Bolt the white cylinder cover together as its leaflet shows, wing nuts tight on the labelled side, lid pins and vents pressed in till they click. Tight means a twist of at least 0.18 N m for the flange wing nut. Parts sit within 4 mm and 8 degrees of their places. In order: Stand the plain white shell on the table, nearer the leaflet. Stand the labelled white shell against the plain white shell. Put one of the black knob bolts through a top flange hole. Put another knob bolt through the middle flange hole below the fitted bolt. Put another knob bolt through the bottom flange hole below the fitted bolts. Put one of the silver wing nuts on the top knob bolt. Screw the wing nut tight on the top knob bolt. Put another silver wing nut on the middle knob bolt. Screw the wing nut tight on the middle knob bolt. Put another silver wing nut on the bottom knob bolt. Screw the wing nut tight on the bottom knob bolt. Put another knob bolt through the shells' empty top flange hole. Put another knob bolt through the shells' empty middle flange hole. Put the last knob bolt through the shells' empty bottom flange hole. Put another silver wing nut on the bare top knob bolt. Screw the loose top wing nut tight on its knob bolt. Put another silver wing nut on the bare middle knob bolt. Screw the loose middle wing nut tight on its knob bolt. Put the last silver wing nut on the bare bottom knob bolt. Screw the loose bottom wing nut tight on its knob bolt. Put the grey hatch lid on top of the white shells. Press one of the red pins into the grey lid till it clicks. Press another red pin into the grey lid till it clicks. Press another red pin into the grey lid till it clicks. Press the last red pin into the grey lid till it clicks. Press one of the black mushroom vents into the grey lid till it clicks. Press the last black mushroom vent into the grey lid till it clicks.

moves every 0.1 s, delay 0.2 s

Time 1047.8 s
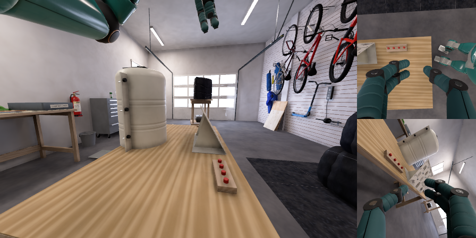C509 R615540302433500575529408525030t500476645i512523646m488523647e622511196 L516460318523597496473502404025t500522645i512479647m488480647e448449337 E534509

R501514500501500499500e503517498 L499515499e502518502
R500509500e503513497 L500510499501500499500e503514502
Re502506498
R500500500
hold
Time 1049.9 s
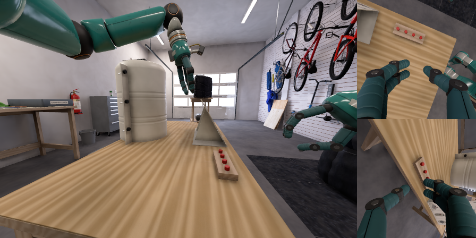C509 R575528325443575533438434543026t500478646i512521647m488521647e624476233 L509495354524597491514487402025t500522645i512479647m488480647e428462337 E534509

R458527523491488475500 L493539538501489506500
R459530522492489476500 L493540538502488507500
R465528519493490480500 L494540537502489508500
R473524514495492484500 L494538536502490508500
R481518509497494489500 L495534532503491508500
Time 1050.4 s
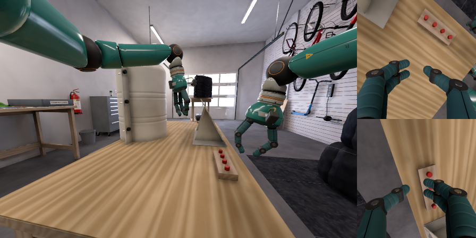C509 R553542337481598507407480531026t500478646i512521647m488521647e593470265 L505517375514599495537490408025t500522645i512479647m488479647e433470339 E534509

R489511506498497493500 L496527526503493507500
R494506503499499497500 L498519519502495505500
L499512512501497504500
L500505505
hold
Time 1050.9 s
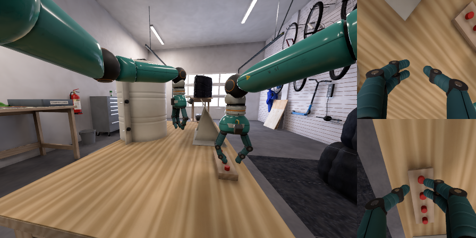C509 R544550342500600500403500523026t500478646i512521647m488521647e572475274 L501534391501600499551498414025t500522645i512479647m488479647e445477342 E534509

hold
R500500500
Rt500501500m500499500
R498502499t500505498i500497499m500496499
R496505499t500502500i500498500m500498500
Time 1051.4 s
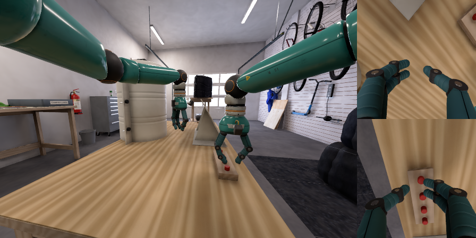C509 R544550342500600500403500523026t500478646i512521647m488521647e572475274 L501536392499600499552500415025t500522645i512479647m488479647e446478342 E534509

R494510499t500505499i500496499m500496499
R494513499t500499501i500500501m500500501
R496512499m500501500
R499508500
R500504500
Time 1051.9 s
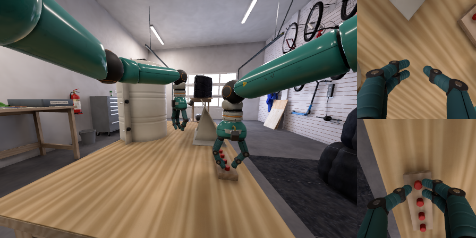C509 R542555341500600500403500523020t500482645i512519646m488518647e570477274 L501536392499600499552500415025t500522645i512479647m488479647e446478342 E534509

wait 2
Ri500500499
Rt500505500i500495499m500496500
hold
Rt500506500i500496500m500496500
Rt500506499i500496500m500495500
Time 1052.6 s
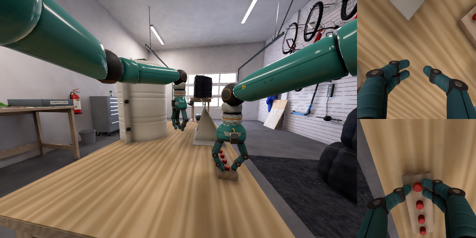C509 R542556341500600500403500523018t500483646i512517646m488518646e570479274 L501536392499600499552500415025t500522645i512479647m488479647e446478342 E534509

Rt500505499i500496500
Rt500501500i500501500m500495500
Rt500499500i500501500m500495500
Rt500505498i500495499m500497499
Rt500517492i500486495m500489495
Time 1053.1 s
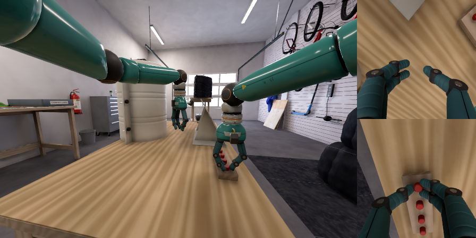C509 R542556341500600500403500523009t500487646i512515647m488512647e570478274 L501536392499600499552500415025t500522645i512479647m488479647e446478342 E534509

Rt500523488i500482493m500485492
hold
Ri500482492m500487494
Rt500519490m500489495
R500499500i500481492
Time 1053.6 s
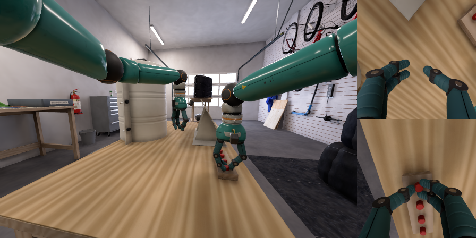C509 R542556341500600500403500523003t500490644i512514647m488508645e570479274 L501536392499600499552500415025t500522645i512479647m488479647e446478342 E534509

R500497500
R500495500
R500492500
R500488500
R500484500
R500485500
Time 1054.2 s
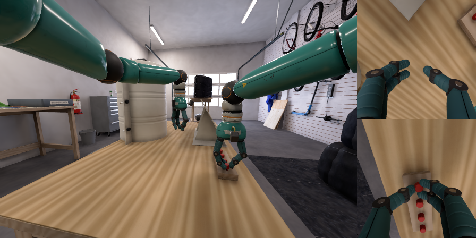C509 R542554341500600500403500523003t500490644i512514647m488508645e570477274 L501536392499600499552500415025t500522645i512479647m488479647e446478342 E534509

R500488500
R500493500
hold
hold
R504498495499500501500 L506500498
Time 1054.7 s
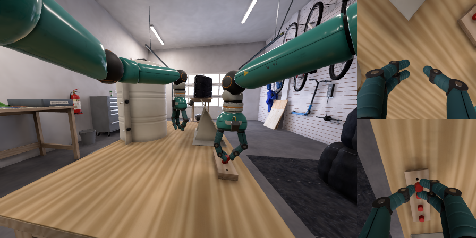C509 R542548341500600500403500523003t500490644i512514647m488508645e572473274 L501536392499600499552500415025t500522645i512479647m488479647e446478342 E534509

R509494489498500502500 L513500494
R517489480497500504500i500480491m500489496 L524499488
R522484471497501505500 L533500482
R529480463496501505500t500520489i500479490m500488495 L542501478
R533477458496500505500t500523487i500477488m500486493 L549502475500500499500e530502499
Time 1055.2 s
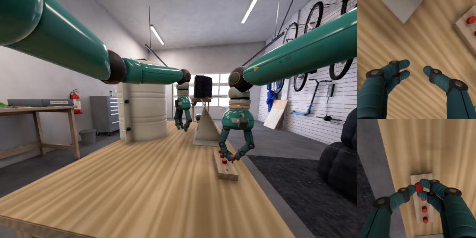C509 R546545336497600498403497523004t500490644i512514647m488508645e580470272 L507536389499600499552500415025t500522645i512479647m488479647e450478342 E534509

R534476456497500505500t500526485i500475487m500484492 L552503475e535501497
R534476456t500527484i500474487m500483492 L552507476e540504495
R534476455500499501500 L549514480
R534476455501499500500t500526484i500474486 L543520486
R534475455502500497500 L534523493
